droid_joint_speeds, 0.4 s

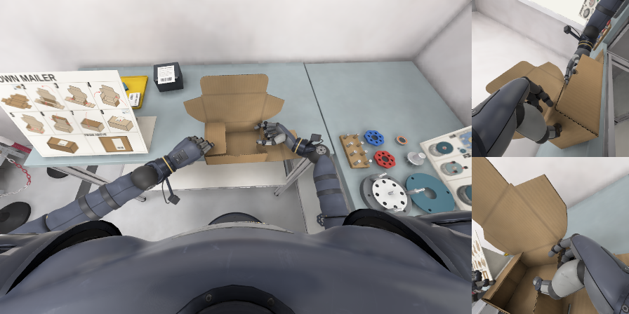R joints -7 14 2 99 93 -55 -2, 457 -104 913, -3 98 -21, 100 5 6, 29, tips 26 20 124, 19 84 126, 6 44 73, -10 40 65, -21 39 59. L joints 0 55 -44 122 21 5 -9, 404 90 927, 64 -44 -63, -14 74 -66, 21, tips 14 -20 124, 16 -68 124, 6 -44 70, -10 -40 62, -21 -39 56. Torso joints 758. Base. Head -2 64. Camera 109 1 1448, 44 -2 -90, -4 -100 0

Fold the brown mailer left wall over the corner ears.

[0.00, 0.00, 0.00, 0.01, -0.01, 0.01, 0.01, 0.60, 0.000, 0.000, 0.000, 0.000, 0.000, 0.000, 0.000, 0.000, 0.000, 0.000, 0.000, 0.000, 0.000, 0.000, 0.000, 0.93, 0.14, -0.73, 0.19, 0.24, -0.90, -0.02, 0.68, -0.003, 0.030, 0.006, -0.004, -0.033, 0.005, 0.000, 0.000, 0.013, 0.000, 0.000, 0.006, -0.002, 0.000, 0.006, 0.000, 0.000, 0.000, 0.000, 0.00, 0.00]
